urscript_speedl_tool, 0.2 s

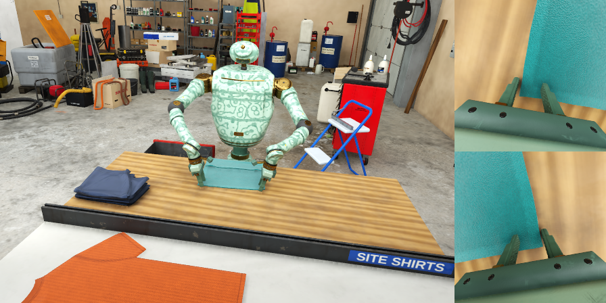R -102 861 1552, 26 96 3, -13 6 -99, 45. L 206 860 1520, -25 96 8, 9 -6 99, 45. Base. Camera 1697, 1 40 92, 100 -3 0

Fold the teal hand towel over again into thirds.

speedl(in_tool([0.000, 0.000, 0.000, 0.00, 0.00, 0.00]), a=5) # right
rq_move(150) # right
speedl(in_tool([-0.003, 0.000, 0.005, 0.00, 0.00, 0.00]), a=5) # left
rq_move(151) # left
set_base([0.000, 0.000, 0.00])
